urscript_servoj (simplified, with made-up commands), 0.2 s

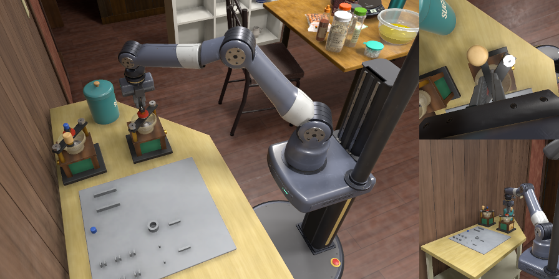R joints 30 52 43 -7 80 59, 582 -331 199, 1 -15 -99, -100 -3 0, 13. Torso joints 590. Base. Camera 645 656 977, -22 -67 -71, -95 33 -1
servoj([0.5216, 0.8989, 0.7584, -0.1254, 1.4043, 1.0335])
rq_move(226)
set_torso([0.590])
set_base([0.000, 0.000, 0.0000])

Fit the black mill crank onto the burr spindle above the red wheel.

servoj([0.5280, 0.9054, 0.7471, -0.1086, 1.4200, 1.0150])
rq_move(255)
